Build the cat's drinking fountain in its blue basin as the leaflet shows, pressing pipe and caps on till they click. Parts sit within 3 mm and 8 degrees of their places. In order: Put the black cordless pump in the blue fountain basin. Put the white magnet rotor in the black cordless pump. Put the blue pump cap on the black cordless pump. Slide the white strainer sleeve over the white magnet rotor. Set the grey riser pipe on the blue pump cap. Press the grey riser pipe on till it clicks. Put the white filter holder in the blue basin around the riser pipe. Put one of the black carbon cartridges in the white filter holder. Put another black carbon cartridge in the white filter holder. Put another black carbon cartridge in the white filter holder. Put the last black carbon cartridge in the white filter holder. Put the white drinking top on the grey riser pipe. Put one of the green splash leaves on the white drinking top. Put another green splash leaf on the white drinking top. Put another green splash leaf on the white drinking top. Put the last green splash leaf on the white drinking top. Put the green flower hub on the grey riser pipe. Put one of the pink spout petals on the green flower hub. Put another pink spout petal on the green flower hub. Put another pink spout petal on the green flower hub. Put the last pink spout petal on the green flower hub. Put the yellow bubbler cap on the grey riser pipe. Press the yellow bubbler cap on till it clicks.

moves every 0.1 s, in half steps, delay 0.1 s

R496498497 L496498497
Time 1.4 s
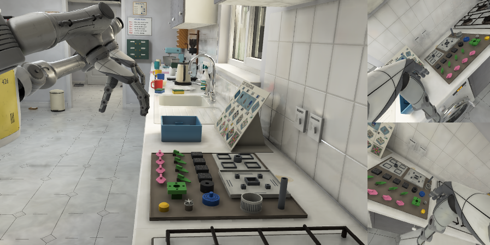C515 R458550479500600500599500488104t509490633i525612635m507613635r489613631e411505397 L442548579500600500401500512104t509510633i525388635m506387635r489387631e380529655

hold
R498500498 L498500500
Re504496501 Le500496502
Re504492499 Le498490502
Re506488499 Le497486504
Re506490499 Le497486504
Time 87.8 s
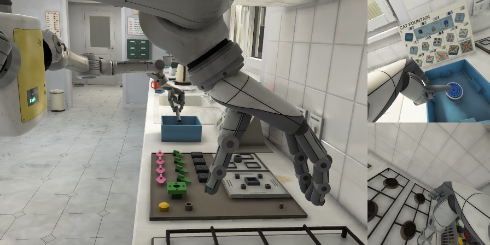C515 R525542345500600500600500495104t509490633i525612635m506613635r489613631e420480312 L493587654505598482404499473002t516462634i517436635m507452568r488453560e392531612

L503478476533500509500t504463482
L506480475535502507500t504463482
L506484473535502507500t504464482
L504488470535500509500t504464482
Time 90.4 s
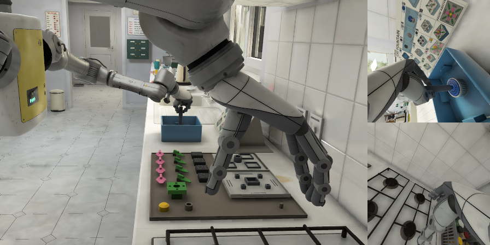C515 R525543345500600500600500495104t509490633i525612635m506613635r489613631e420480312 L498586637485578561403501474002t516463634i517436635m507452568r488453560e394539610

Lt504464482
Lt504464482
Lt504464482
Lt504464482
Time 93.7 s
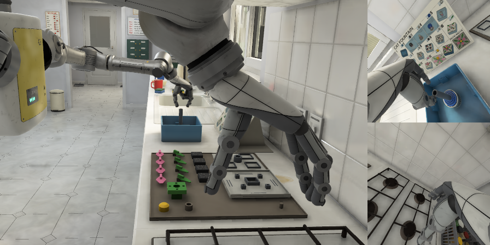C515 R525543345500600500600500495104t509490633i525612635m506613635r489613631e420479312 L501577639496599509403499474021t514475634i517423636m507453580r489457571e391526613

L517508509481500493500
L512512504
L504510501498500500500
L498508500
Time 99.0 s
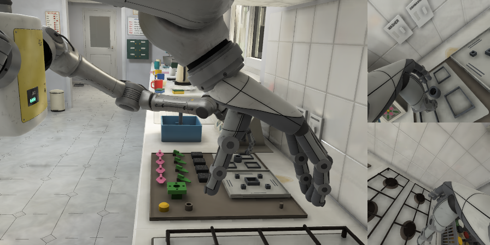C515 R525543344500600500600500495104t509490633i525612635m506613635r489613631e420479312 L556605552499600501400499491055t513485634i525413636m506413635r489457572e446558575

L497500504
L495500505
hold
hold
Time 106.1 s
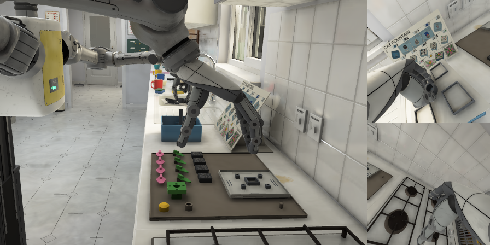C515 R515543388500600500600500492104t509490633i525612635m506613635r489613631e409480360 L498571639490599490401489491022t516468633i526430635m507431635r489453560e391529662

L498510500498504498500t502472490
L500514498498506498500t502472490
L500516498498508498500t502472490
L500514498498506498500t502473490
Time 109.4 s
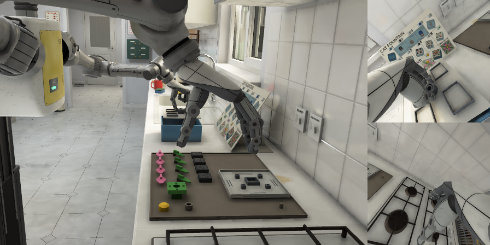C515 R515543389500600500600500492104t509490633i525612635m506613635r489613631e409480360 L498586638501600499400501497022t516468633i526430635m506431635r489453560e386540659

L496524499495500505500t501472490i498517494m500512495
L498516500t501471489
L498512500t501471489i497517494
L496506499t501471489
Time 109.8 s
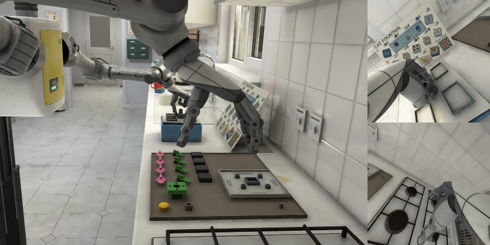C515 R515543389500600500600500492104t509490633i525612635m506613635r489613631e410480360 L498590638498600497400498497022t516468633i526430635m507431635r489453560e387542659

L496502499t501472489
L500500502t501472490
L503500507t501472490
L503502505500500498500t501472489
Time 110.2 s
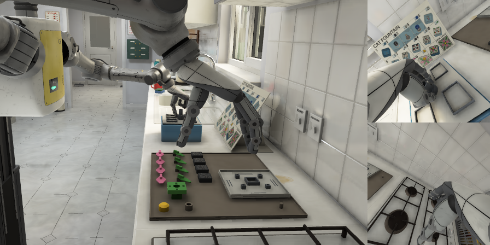C515 R515543389500600500600500492104t509490633i525612635m506613635r489613631e409480360 L498591639498600497400498497022t515469634i526430635m507431635r489453560e387542658

L500504500503500496500t501472489i498516494m500511495
L496506497505500497500t501472490
L495506495t501472490m500510496
L497504495502500498500t501471490
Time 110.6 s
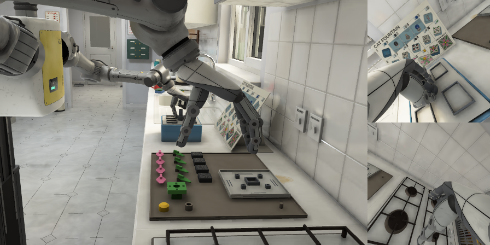C515 R515543389500600500600500492104t509490633i525612635m506613635r489613631e410480360 L498593639500600499400500496022t515469634i526431635m507432635r489453560e386544658

Lt501471490
Lt501471490i497515495
L496496497t501472490
L498498498t501473490
L498508498504500501500t501473490
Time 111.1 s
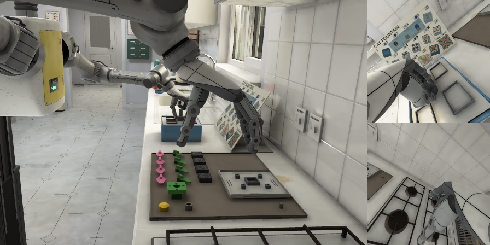C515 R515543389500600500600500492104t509490633i525612635m506613635r489613631e409480360 L498593639500600500400500496022t515469634i525430635m507431635r489453560e386544658

L501520496508500503500t501473490i498515495
L501524496t501473490
L498522498t501473490
L496518497t501473490
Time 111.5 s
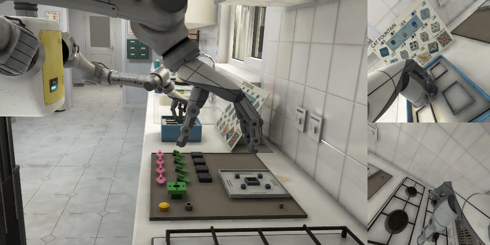C515 R515543389500600500600500492104t509490633i525612635m506613635r489613631e410480360 L498597639499600503400499496022t515469634i526430635m507431635r489453560e387547657

L498512498t501473490
L498504498t501474490
Lt501474491
Lt501474490
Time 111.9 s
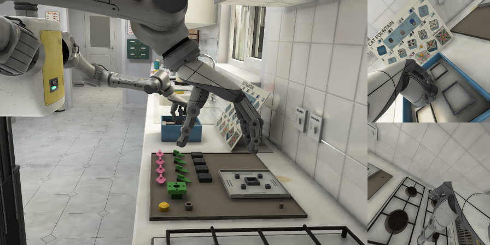C515 R515543389500600500600500492104t509490633i525612635m506613635r489613631e410480360 L498600638499600503400499496022t515469634i526430635m507431635r489453560e387548656

Lt501473490
Lt500479494i498511497m500508497
Lt500493498i499504499m500503499
Lt500501500i500499500m500499500
hold
Li500499500m500499500
Lt500500499
Lt500502500i500497500m500497500
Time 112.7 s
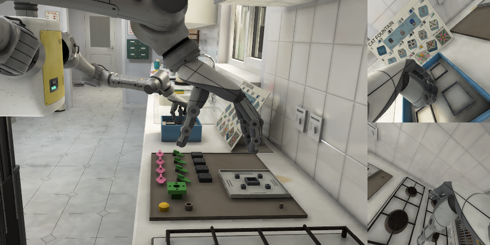C515 R515543389500600500600500492104t509490633i525612635m506613635r489613631e409480360 L498600638499600503400499496027t515472634i526428635m507429635r489453560e387548656

Lt499506500i500494500m500492500r500502503
Lt498509500i500490500m500489499r500503507
Lt498510500i500489500m500489500r500503507
Lt498510500i500488500m500490500r500501506
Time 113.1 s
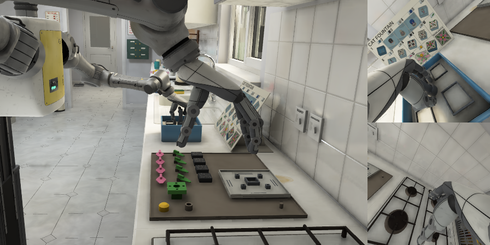C515 R515543388500600500600500491104t509490633i525612635m506613635r489613631e409480360 L498600638499600503400499496046t514481634i526418635m507418635r489456566e387548656

Lt498509500i500489500m500491500r500500504
Li500494500r500500503
hold
hold
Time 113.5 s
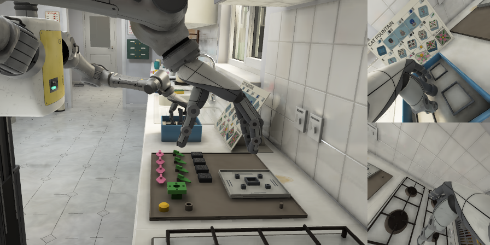C515 R515543389500600500600500492104t509490633i525612635m506613635r489613631e410480360 L498600638499600503400499496065t512489634i526408635m507409635r489456571e387548656

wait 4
L498496500
hold
L498496502
L498492502
L498472500
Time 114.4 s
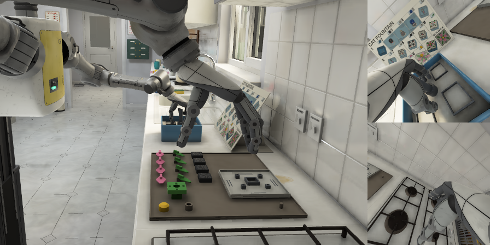C515 R515543389500600500600500492104t509490633i525612635m506613635r489613631e410480360 L498599638499600503400499496065t512489634i526408635m507409635r489456571e387548656

L498448500
L498418502
L498394498
L500386484
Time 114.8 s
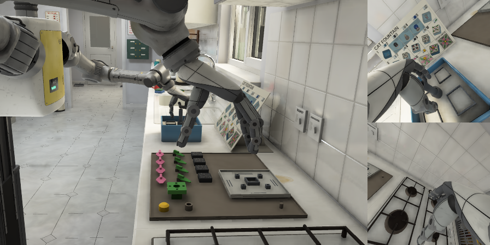C515 R515543389500600500600500492104t509490633i525612635m506613635r489613631e410480360 L498586638499600504400499496065t512489634i526408635m507409635r489456571e388538660

L505394464
L515440427500498500500
L523490394
L527526381498498500500
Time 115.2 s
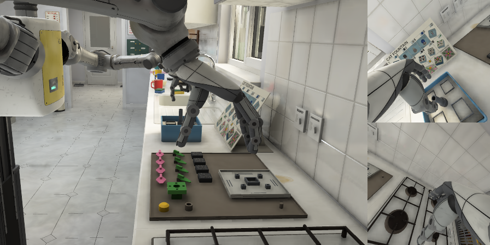C515 R515543388500600500600500491104t509490633i525612635m506613635r489613631e410480359 L500570627499600504400500495065t512489634i526408635m507409635r489456571e398536659

L527540383
L525548386498498500500
L523552386498498500500
L522554388
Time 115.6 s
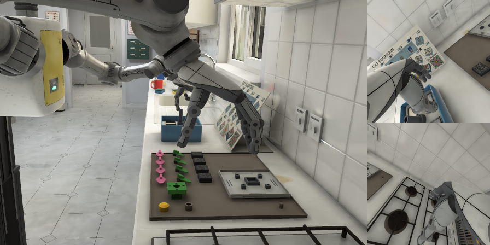C515 R516543389500600500600500492104t509490633i525612635m506613635r489613631e409480360 L507579602499600503400499493065t512489634i526408635m507409635r489456571e414552649

L523554386498500500500
L524556388496498499500
L524558392
L520560402498498498500
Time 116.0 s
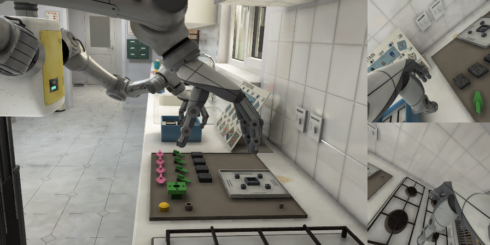C515 R515543388500600500600500491104t509490633i525612635m506613635r489613631e409480360 L512591578499600501400499492065t512489634i526408635m507409635r489456571e427565633

L517560413e534542434
L510552443
L504542472
L499524492
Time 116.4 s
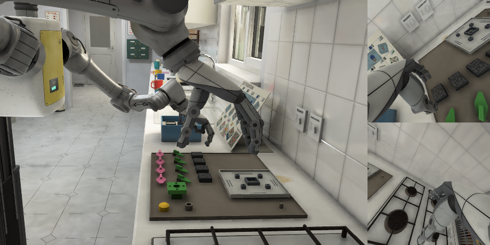C515 R516543388500600500600500492104t509490633i525612635m506613635r489613631e409479360 L516603562499600501400499491065t512489634i526408635m507409635r489456571e431573622

hold
L497500504
hold
L498500502t501496500i500502500m500502500
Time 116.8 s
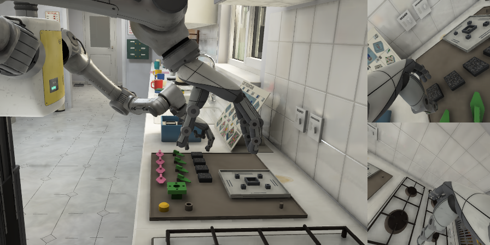C515 R515543388500600500600500492104t509490633i525612635m506613635r489613631e409479360 L516605562500600501400500491065t512489634i526408635m507409635r489456571e430573622

L497510504t501493500i500506500m500505500
L497520506t502490500i500509500m500508500
L497522504t502490500i500510500m500510500
L498520502t501492500i500510500m500510500
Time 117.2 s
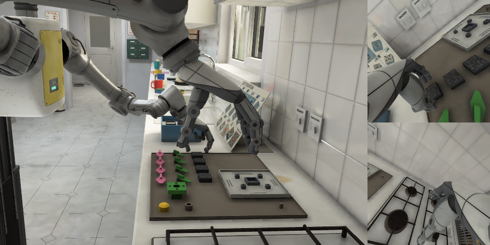C515 R515543388500600500600500491104t509490633i525612635m506613635r489613631e409480359 L516608562500600501400500491049t513481634i526416635m507415635r489456571e429574622

L498516502t500493499i500504499m500503499r500500499
L498510502t500501500i500501500m499500500r500500501
Lt501485497i499507499m500507498r500500499
Lt503470492i498516497m500515496r500500497
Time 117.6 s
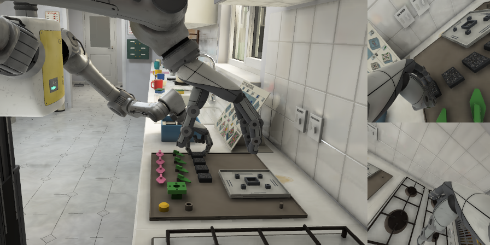C515 R515543388500600500600500492104t509490633i525612635m506613635r489613631e409480360 L516611562500600501400500491041t514478634i526420635m506420635r489456571e428575621

Lt504461486i498520495m500519494
Lt504462486m499518494r500500497
Lt504461486i498521495m499520494r500500497
Lt504462487i498520495m499519494r500500497
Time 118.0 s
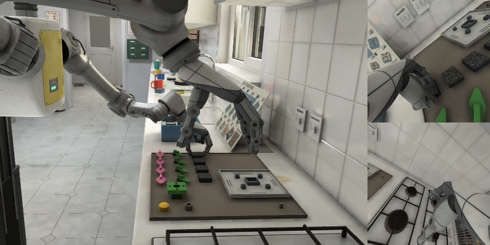C515 R515543388500600500600500492104t509490633i525612635m506613635r489613631e409480360 L516611562500600501400500491038t514476634i526422635m507422635r489456567e428575621

L497498504t503467489i498518496m499517495r500500497
L497478504t502472492i498515497m499514496r500499497
L497452508498502500500t502477494i498512498m499512497r500499497
L496424530498518500500t501481495i499510498m500510497
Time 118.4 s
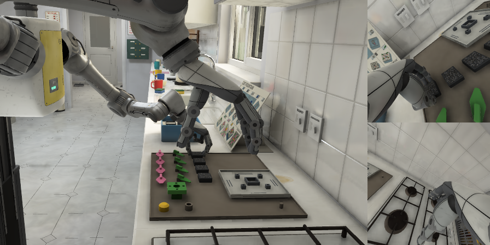C515 R516543388500600500600500492104t509490633i525612635m506613635r489613631e409480360 L516608562500600500400500491038t514476634i526422636m507422635r489456563e429574622

L493414560498538502500t501484496i499509498m500509497r500499498e496422580
L491418592497554504500t501485497i499508498m500508498
L488432611497560506500t501482496i499509498m499509497r500498499
L488444622495562505500t502474493i499513497m499512496
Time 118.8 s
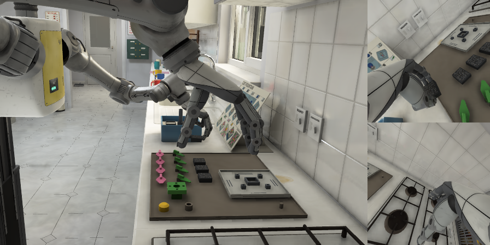C515 R515543388500600500600500492104t509490633i525612635m506613635r489613631e409480360 L515592576498600500402498521039t514477634i526422635m507422635r489454561e424555642

L490452626495562505500t503470492i498514497m499514496
L489456630497562504500t503468490i498515496m500515495
L489460630497562504500t503469490e481420534
L490462628497562506500t503471491m500514495e502444514
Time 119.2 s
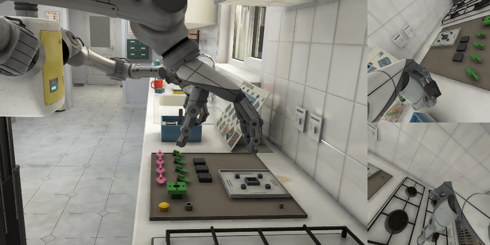C515 R515543388500600500600500492104t509490633i525612635m506613635r489613631e409480359 L512583602494600501422495562038t514476634i525422635m507422635r489453560e416533655

L490464628499562506500t502472492e520462501
L490468628501562506500t502473493i498514497m499513496
L488476628501562506500t502474493i499513497
L488496626503564507500t502476494i499512498m499512497
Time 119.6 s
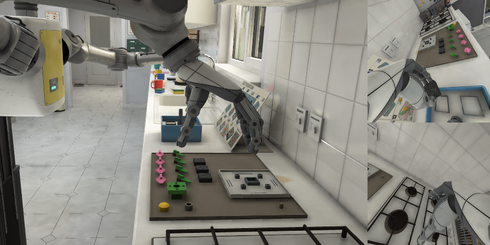C515 R515543389500600500600500491104t509490633i525612635m506613635r489613631e409479360 L510577629491600503457493590038t514476634i525422635m507422635r489453560e421527654

L487522615503560505500t502477494i499511498m499511497
L489558577503538505500t502479495
L493584537504516503500t501480495i499510498m500510497
L494580513t501480495
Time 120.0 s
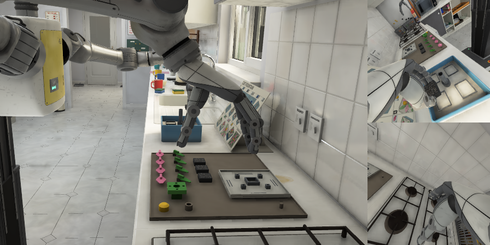C515 R516543389500600500600500492104t509490633i525612635m506613635r489613631e409479360 L508585649491599507490492599038t514477634i526422636m507422635r489453560e431530648

L495558505t501479495
L498530500502500500500t502477494i498512497m499511496
L498510498t502476494m499512496
Lt502476494
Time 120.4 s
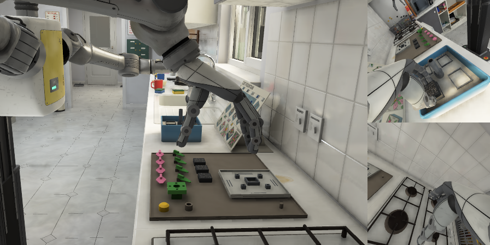C515 R515543389500600500600500492104t509490633i525612635m506613635r489613631e409479360 L508596650490599508491492599038t514477634i526422635m507422635r489453560e433534646

Lt502474493i499513497m500512496
Lt502473493m500513496
L496504501t502473493
L496510501500500498500t502473493m499513496
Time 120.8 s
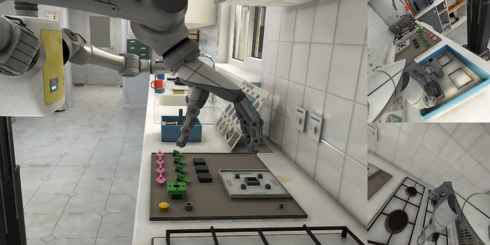C515 R515543389500600500600500492104t509490633i525612635m506613635r489613631e409479360 L508596650490599508491491599038t514477634i526422635m507422635r489453560e433534646

L498510500t502474493
L498504498t502475493i498512497m499512496
L501500496t502475493
L505500493498500498500t502475493
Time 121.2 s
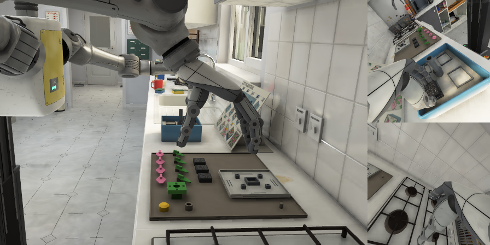C515 R515543389500600500600500492104t509490633i525612635m506613635r489613631e409479360 L508598650491599508491491599038t514477634i526422635m507422635r489453560e433535646

L503502496495500495500t502474493
L498502500492500489500t502473492i499512497
L493504503490500486500t503471492i499513497m499513496
L491506505490500486500t503471492
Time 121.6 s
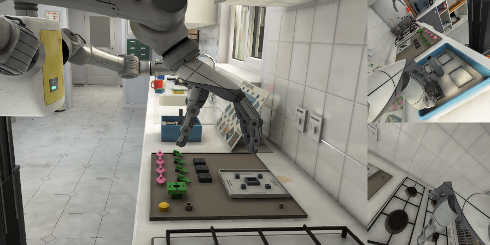C515 R515543389500600500600500492104t509490633i525612635m506613635r489613631e409479360 L508598650496600504491496599038t514477634i526423635m507422635r489453560e430536647

Lt502471492
L496500501496500497500t502472492m500513496
Lt502473492
Lt502473493i498512497m500512496
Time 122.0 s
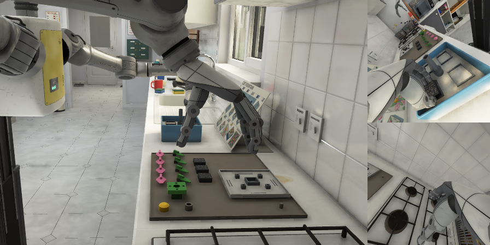C515 R515543389500600500600500491104t509490633i525612635m506613635r489613631e409479359 L508599650501600500491500600038t514477634i526423635m507422635r489453560e429537647

Lt501480495i499509498m499509497
Lt500493499i500503499m500503499
Lt500501500i501500500m500499500
hold
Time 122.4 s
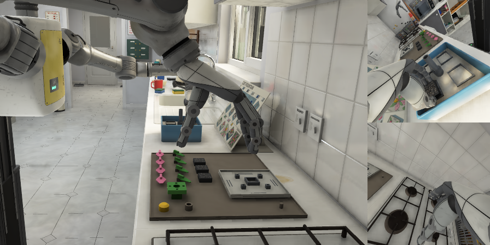C515 R515543389500600500600500492104t509490633i525612635m506613635r489613631e409479359 L508599650501600500491500600040t514478634i526422635m507421635r489453560e429537647

Li500499500
Lt500500499m500499500
Lt500502500i499497500m500497500
Lt499507500i499494500m500493500r500501503
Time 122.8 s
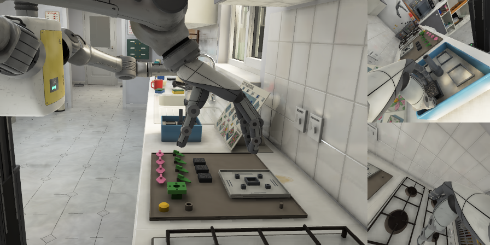C515 R515543389500600500600500492104t509490633i525612635m506613635r489613631e409479360 L508599650501600500491500600043t514479634i526420635m507420635r489453560e429537647

Lt498511500i500491500m500491500r500501505
L498498500t498514500i500491500m500491500r500501506
L498498502t498515500r500501506
Lt498514499r500502505
